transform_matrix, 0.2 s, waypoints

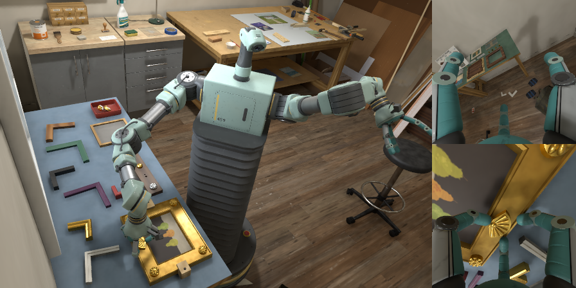R 613 -191 25, 0 0 -100, 72 -70 0, 48, tips 0 -32 133, 28 16 133, -27 16 133. L 199 620 441, 61 64 -47, 72 -70 -3, 142, tips 0 82 147, 71 -41 147, -71 -41 147. Base. Camera 1240 133 1053, -78 -13 -62, -25 96 12
right matrix: 0.698 0.716 0.003 0.613 0.716 -0.698 0.003 -0.191 0.005 0.000 -1.000 0.025; gripper: 0.048; thumb: 0.000 -0.032 0.133; index: 0.028 0.016 0.133; middle: -0.027 0.016 0.133
left matrix: 0.345 0.716 0.607 0.199 0.314 -0.698 0.644 0.620 0.885 -0.031 -0.465 0.441; gripper: 0.142; thumb: 0.000 0.082 0.147; index: 0.071 -0.041 0.147; middle: -0.071 -0.041 0.147
base: 0.000 0.000 0.000

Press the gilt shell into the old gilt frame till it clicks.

right matrix: 0.698 0.716 0.003 0.610 0.716 -0.698 0.004 -0.189 0.005 0.000 -1.000 0.033; index: 0.028 0.017 0.133
left matrix: 0.345 0.716 0.607 0.199 0.314 -0.697 0.644 0.620 0.885 -0.032 -0.465 0.441
